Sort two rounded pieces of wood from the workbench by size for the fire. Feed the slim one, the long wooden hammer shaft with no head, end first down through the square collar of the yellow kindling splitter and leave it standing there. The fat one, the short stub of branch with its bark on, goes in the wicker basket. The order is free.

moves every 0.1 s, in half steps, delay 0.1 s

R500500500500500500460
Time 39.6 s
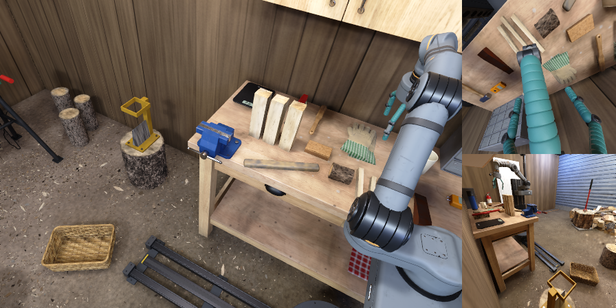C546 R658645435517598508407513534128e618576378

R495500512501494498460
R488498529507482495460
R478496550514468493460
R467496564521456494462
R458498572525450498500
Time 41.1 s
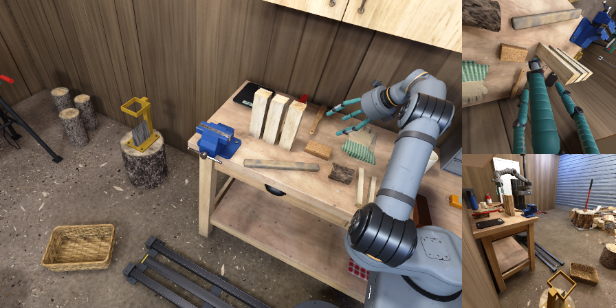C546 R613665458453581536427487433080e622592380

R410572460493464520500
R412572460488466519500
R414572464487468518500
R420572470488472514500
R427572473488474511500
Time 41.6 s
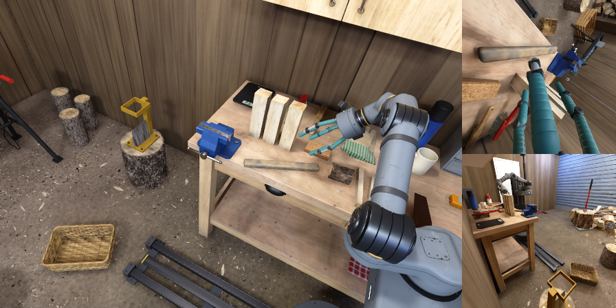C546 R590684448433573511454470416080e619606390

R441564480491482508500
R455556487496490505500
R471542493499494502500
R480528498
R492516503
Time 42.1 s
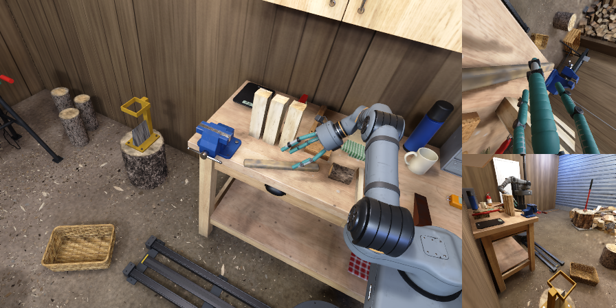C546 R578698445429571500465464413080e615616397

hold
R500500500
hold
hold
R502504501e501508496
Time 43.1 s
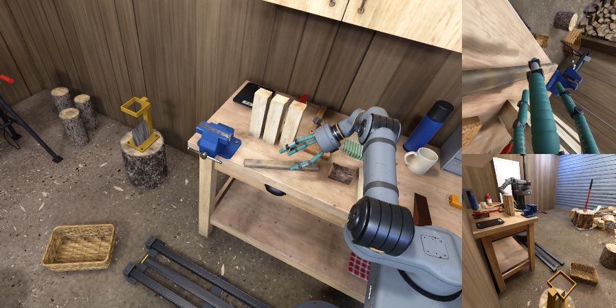C546 R579701446429571500464465414080e615619398

R502510501
R502510501
R502512501
R502512501
R502512501
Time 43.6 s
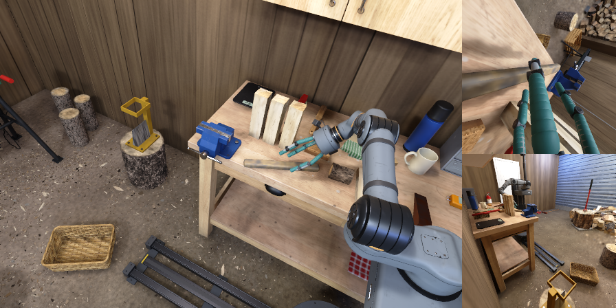C546 R579704447429571500464464414080e616621398

R502510501
R500510500
R500512500
R500512500
R500512500
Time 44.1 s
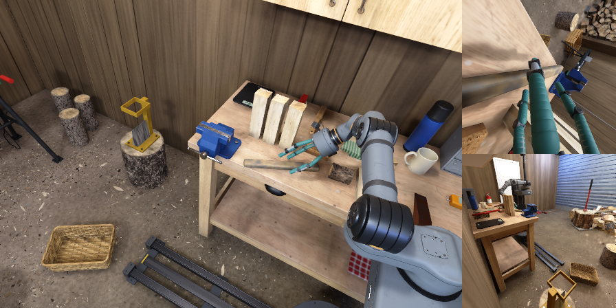C546 R579707447429571500464465414080e616624399

R500510500
R500510500
R500512500
R500512500
R500512500
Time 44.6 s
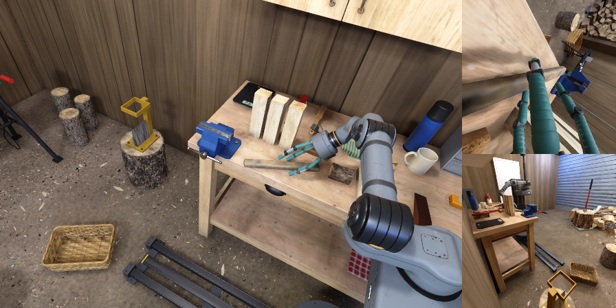C546 R579710447429571500464464414080e616626400

R500500500
hold
hold
hold
hold
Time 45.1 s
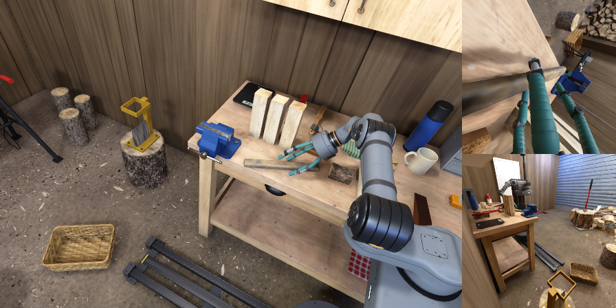C546 R579710447429571500464465414080e616625400

hold
R500500500500500500460
R500500500500500500460
R500500500500500500460
R500500500500500500460
R502500501500500500460
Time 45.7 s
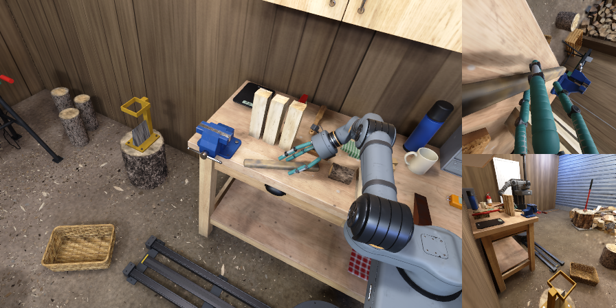C546 R579710447429571500464465414062e616625400

R500500500500500500460
R500500500502500501460
R498500499500500500490
R500500500500500500490
R499500502500500500490
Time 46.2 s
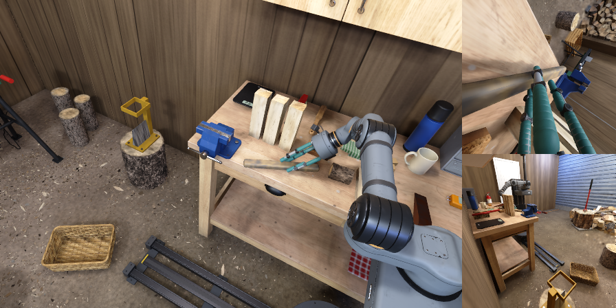C546 R579710447429571500464465413043e616625400

R502494501
R502480501
R503462500
R507442498
R505428497
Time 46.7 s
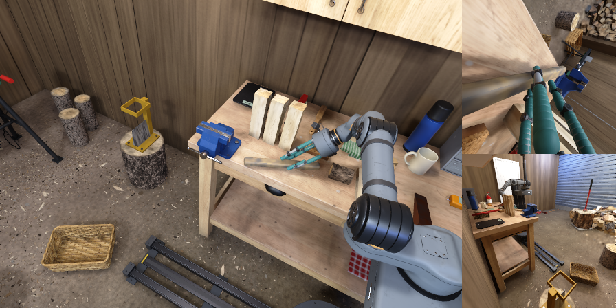C546 R580704447430571501464465413043e616620398

R498420496499500502500
R484416491499502502500
R465414485499504502500e475442462
R449410476499506502500e466442448
R440412471500506500500
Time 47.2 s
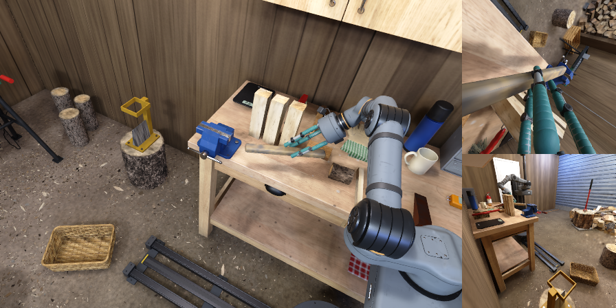C546 R575682444429571502462465415043e611604390

R436414470500506500500
R434414472499506502500
R437416474500506503500
R449428476499504502500
R459444480499502502500
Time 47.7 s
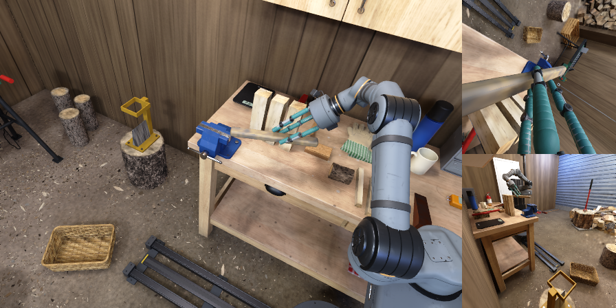C546 R558659437430571508456465417043e601588375

R471460488499502502500
R481476494
R491488498
R498496499502500501500
hold
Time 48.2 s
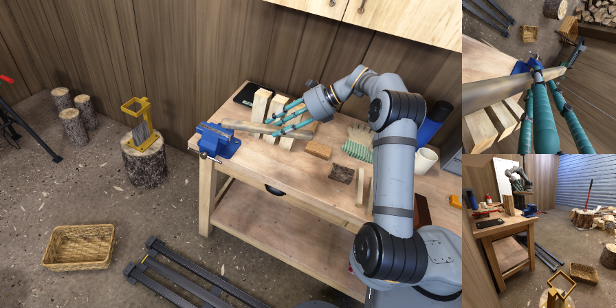C546 R553652434430571508455464418043e599584372

hold
hold
B504500499
B509500497
B514500496
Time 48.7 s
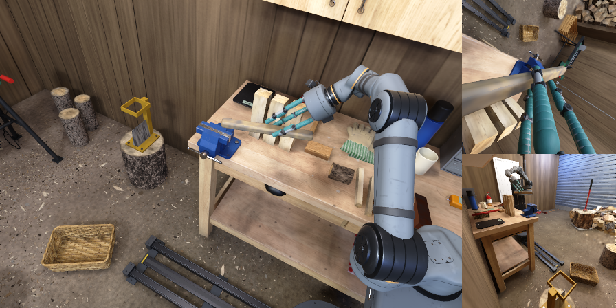C546 R553652435430571508455465418043e599584372

B519500494
R499500502 B525500493
B530500491
B534501490
B538501488
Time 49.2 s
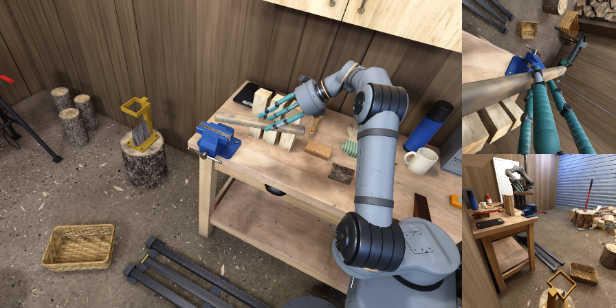C546 R544652443430571510452465419043e587584381

B543501487
B547502486
B552503485
B556503483
B558504482
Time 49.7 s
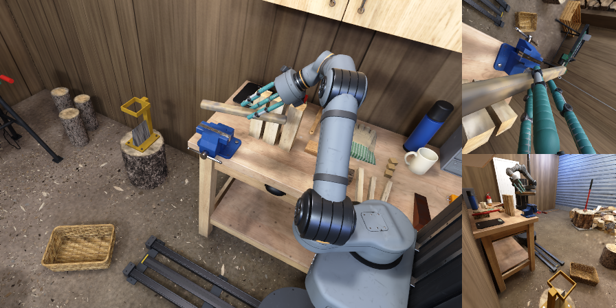C546 R530652457430570514449465422043e571584392

B561506482
B564506481
B566507480
B569509479
B571511479
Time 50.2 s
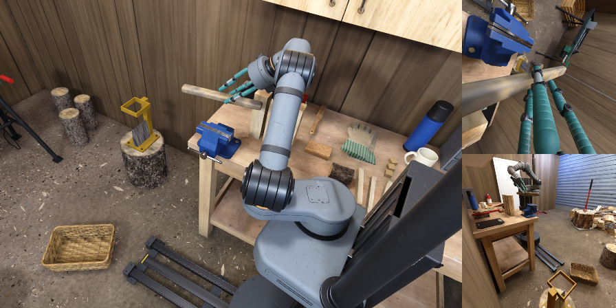C546 R507652481432571519443465426043e540584414

B572512479
B572512478
B573514478
B573516478
B573517478
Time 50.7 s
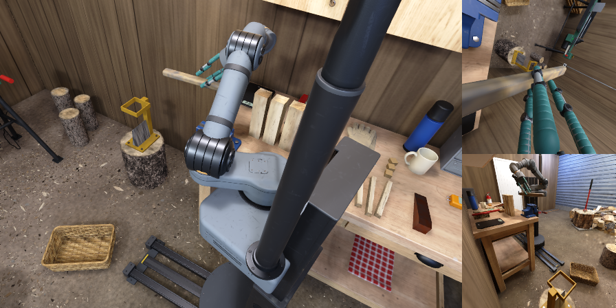C546 R483652505434571525437465431043e509584435

B571518478
B571519478
B569519479
B567520480
B564521480
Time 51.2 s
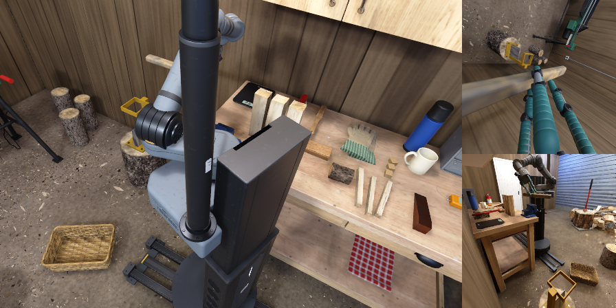C546 R461652525436571529432465436043e486584451

B562521480
B559521481
B556521482
B552520483
B549519485
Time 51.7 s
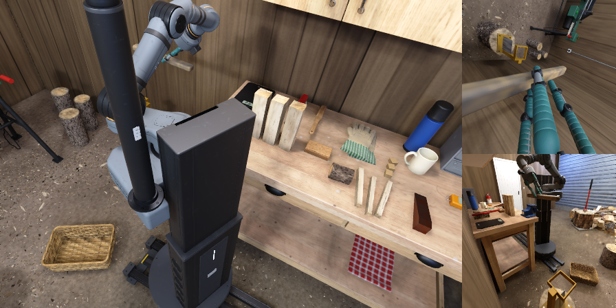C546 R438652546438571534427465441043e455584472

B544518486
B540518487
B536516488
B532514489
B527513491
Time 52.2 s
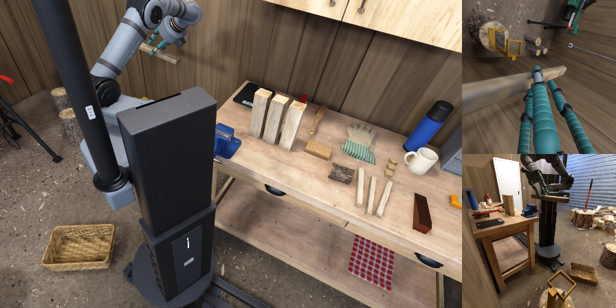C546 R425652557440571537424465445043e441584481

B522511493
B518508494
B514506495
B509505497
hold
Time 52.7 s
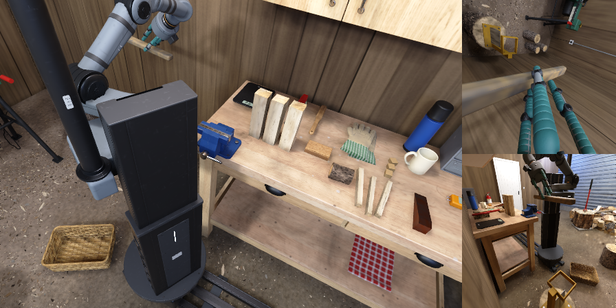C546 R418652565441571539423465447043e431584488

hold
hold
hold
hold
hold
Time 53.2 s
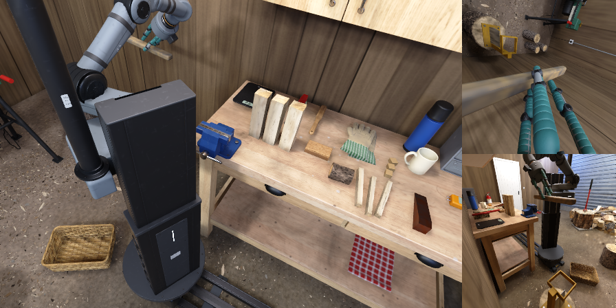C546 R418652564441571539423465447043e431584488

hold
hold
R500500500
R500506500e500508500
R500518500e500518500
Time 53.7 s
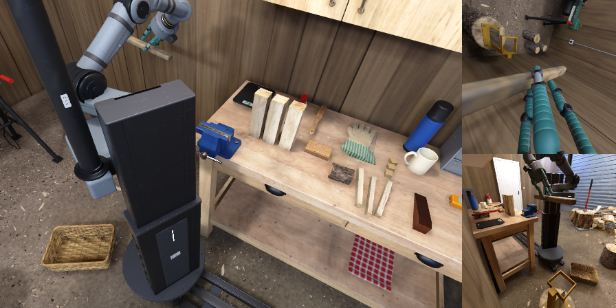C546 R417652565441571539423465447043e431584488

R501530498e501532498
R500538500e500540500
R500548500e500546500
R500554500e502550501
R500554500e500550500
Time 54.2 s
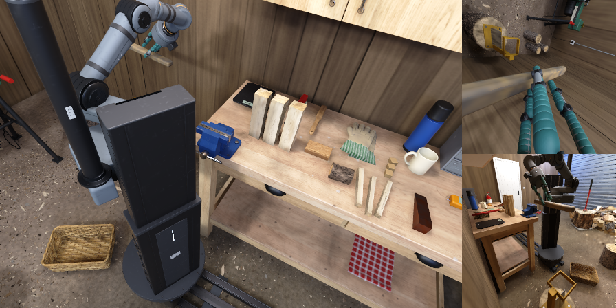C546 R417663565441571539423465447043e431596488

R500548500e500546500
R501542498e500544500
R501540498e498544499
R500544500e500544500
R500544500e500544500
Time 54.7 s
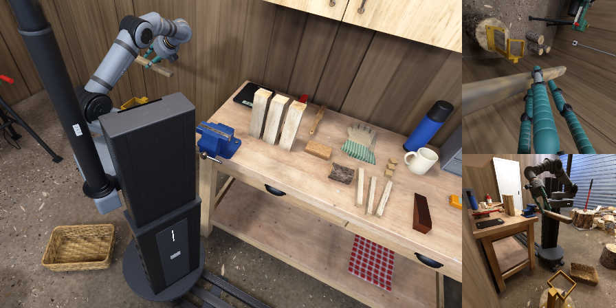C546 R417676564441571539423465447043e431609488

R500544500e500546500
R501544498e500546500
R500544500e500546500
R500542500e500544500
R500544500e500544500
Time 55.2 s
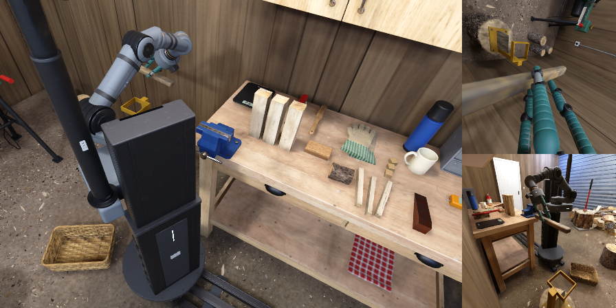C546 R417688565441571539423465447043e431621488

R501542498e498546499
R500534500e498544496
R500524500e498534496
R498512499e500516500
hold
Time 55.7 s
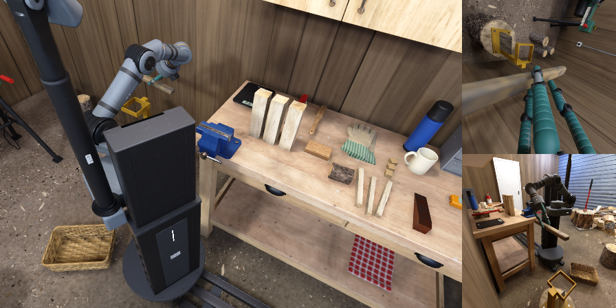C546 R417698565441571539423465447043e431630488

hold
hold
hold
R487496515508498494500
R469492532518494489500
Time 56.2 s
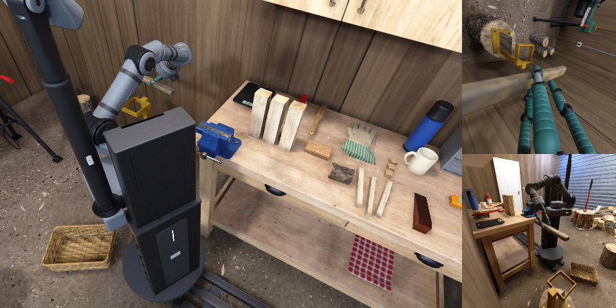C546 R417698565441571539423466447043e430630488

R448486547526490480500
R437484559532490472500
R435482562535488469500
R436484561535486467500
R444488557532486464500
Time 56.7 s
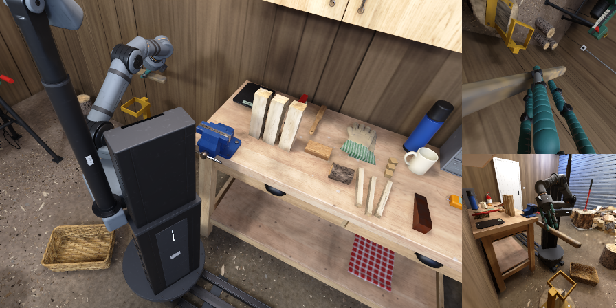C546 R403694579453571552425499434043e419630487

R445492553530486463500e447512496
R449496549527486460500e448512499
R453498544526486459500e449510500
R457500542523486456500e449510506
R461504538520486456500
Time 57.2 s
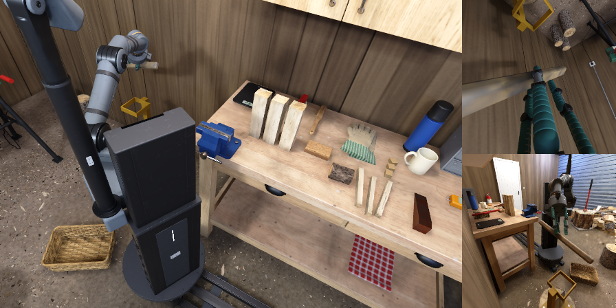C546 R388694594474572565445544429043e402632488

R465506533517484456500
R469510529514482454500
R475512526511482454500
R476516521508484454500
R480518520506484454500
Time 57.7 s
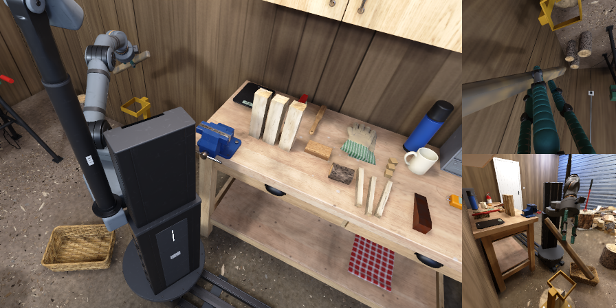C546 R380698601494572570481568429043e391635492

R481520515503482454500
R487526512498482453500
R489526509498482453500
R492528506496482454500
R494530500491482455500
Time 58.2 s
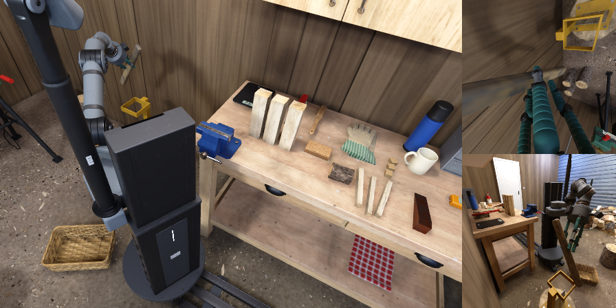C546 R376705605514571569524565428043e381643498

R500532500490482457500
R501534498489482458500
R500530497486484464500
R498524496488488471500
R501518498492490479500
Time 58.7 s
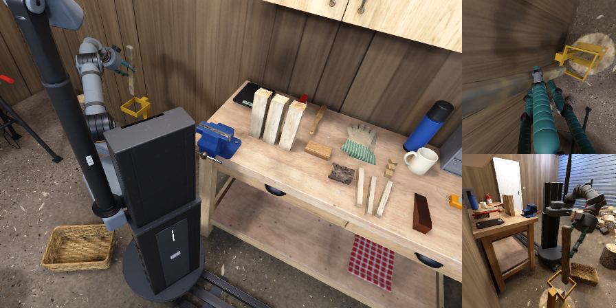C546 R376712604529571564553544427043e376648502

R501510498493494486500
R500504497495496493500
hold
hold
hold
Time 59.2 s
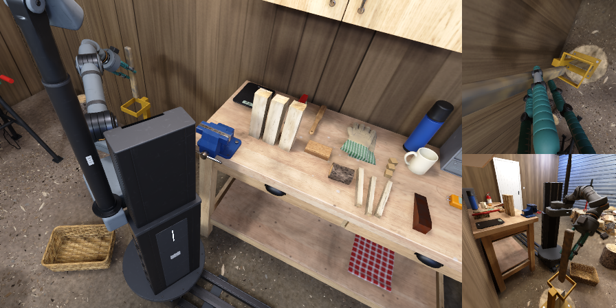C546 R376715604533572562559535428043e374650505

R503520497502500501500
R505542494503500503500
R508566491503500503500
R508578488505498504500
R513586488503498505500
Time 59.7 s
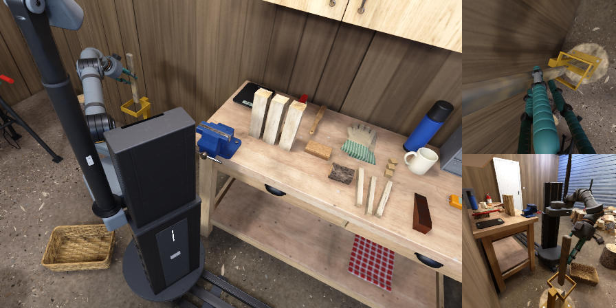C546 R378725603531571563559538429043e374655503

R513584488505500507500
R515578489505500507500
R512576489505498507500
R514572491506498508500
R515568492506500508500
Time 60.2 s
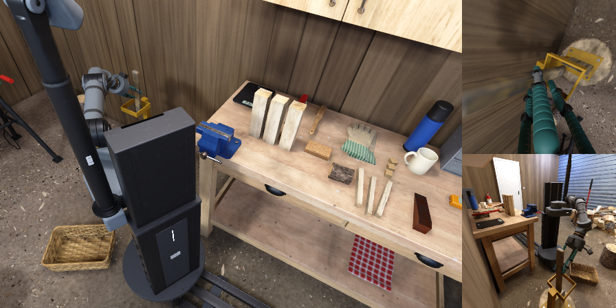C546 R382750600525570567557546432043e378672499

R514558493505500507500
R510548495503498505500
R507534495
R505522497503500503500
hold
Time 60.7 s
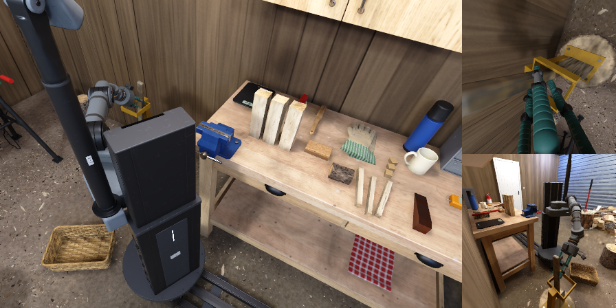C546 R384762598521569570555551433043e380683496

R501502498
hold
hold
hold
R500502500
R500506500
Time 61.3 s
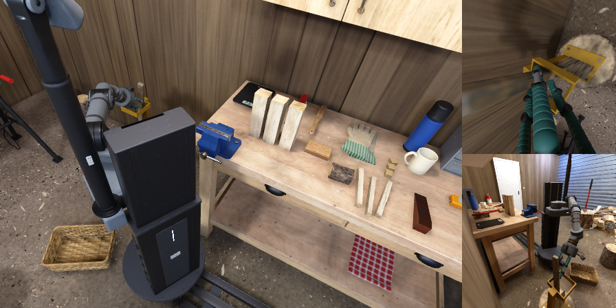C546 R384762598521568570555551434043e381684496

R500510500
R500510500500500500500
R500508500
R500508500
R500510500
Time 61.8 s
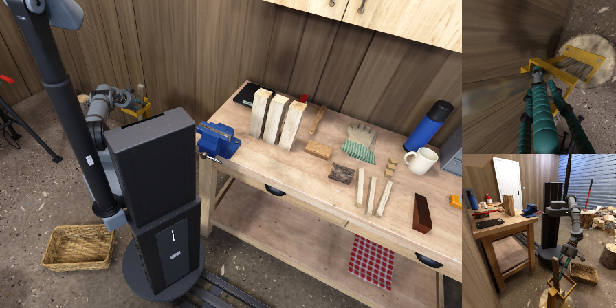C546 R384765598521569570555551433043e381686496

R500510500
R498510499
R498498499
hold
hold
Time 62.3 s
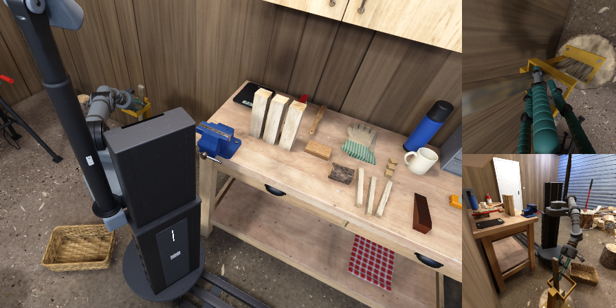C546 R384766598521569570555551434043e381687496

hold
hold
hold
R500500500498500499525
hold
hold
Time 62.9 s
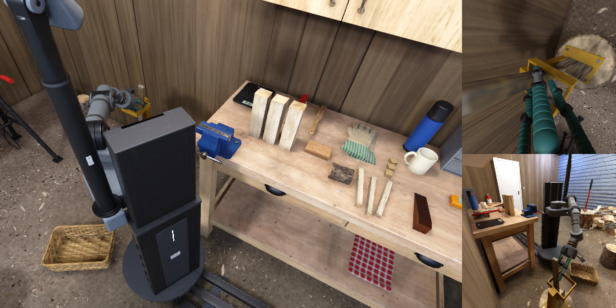C546 R384766598521569569555550433050e381687497

hold
hold
hold
R498498493
R495484482
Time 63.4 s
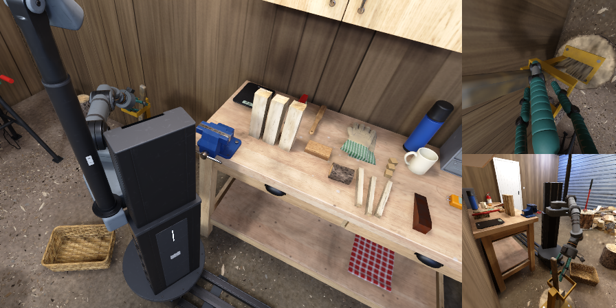C546 R384765598521569569555550433067e381686497

R491464468
R486442453
R485428444
R489416440498500496500
R498408442497500492500
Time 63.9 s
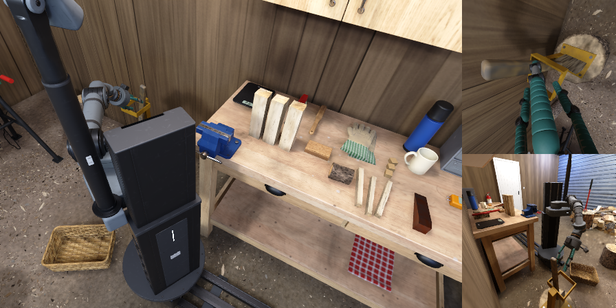C546 R381752587521569570556550434068e379676487

R509398447493498486500
R518394452492498482500
R524390455490498478500
R526386456489496477500
R528384456487496478500
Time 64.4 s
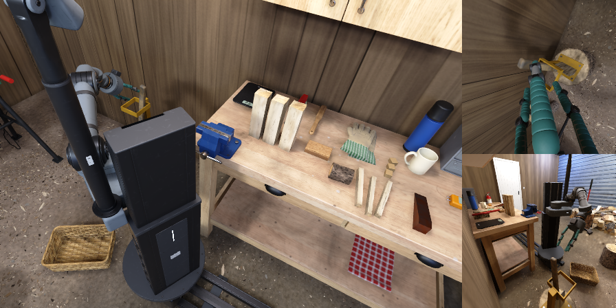C546 R384724573528569566564538433068e380652474

R531386455487498478500
R535388454487498478500
R538390451487496478500
R545394446484496478500
R550398446483496480500
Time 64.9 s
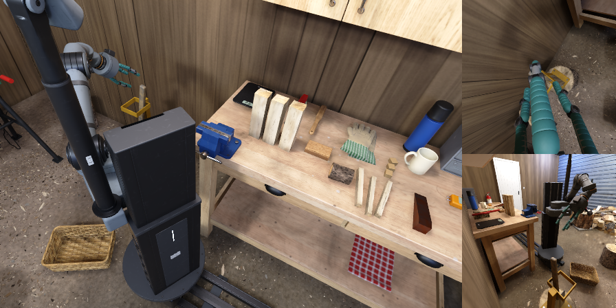C546 R394691559540570560574515434068e383624461

R556402445483496480500
R563404444483496480500
R567408442483496480500
R571412440480496480500
R573418439479496482500
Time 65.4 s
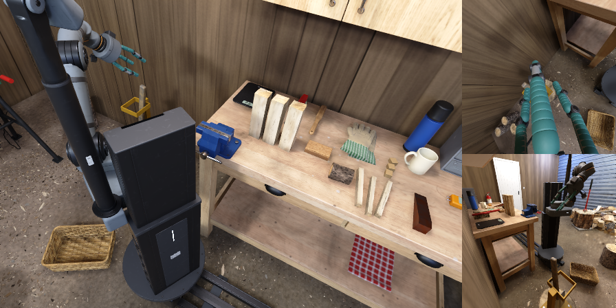C546 R411666543549571551578492438068e390610448

R577420437480496483500
R582422437480498483500
R580428440480498483500
R569442449482498487500
R557454460485498490500
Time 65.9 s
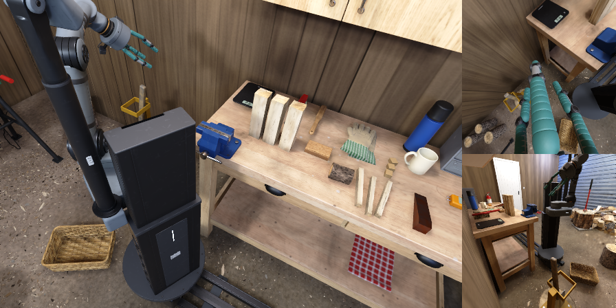C546 R430647527556572542578471445068e395603438

R543466469489498491500
R528478480492500493500
R514488491
hold
hold
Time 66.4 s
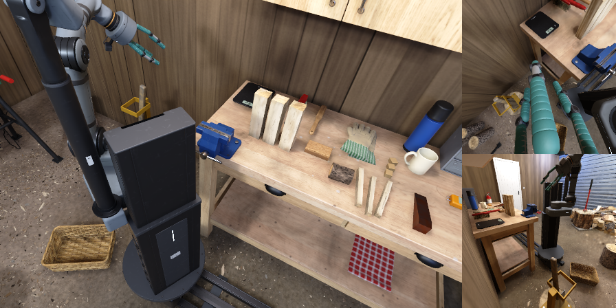C546 R436641522558572538578465448068e397602436

hold
B499499499
B495497493
B488494483
R504500498 B480490472
B472486462
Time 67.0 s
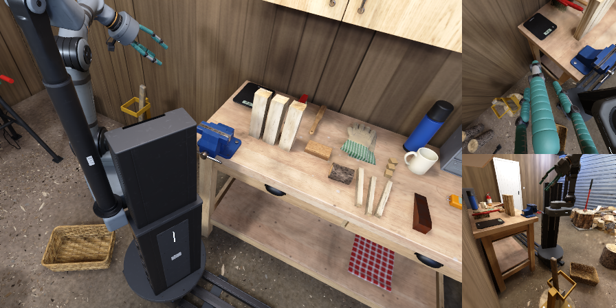C546 R443641521560571536575464445068e402602437

B465481452
B460475444
B455470436
B452466430
B450460425
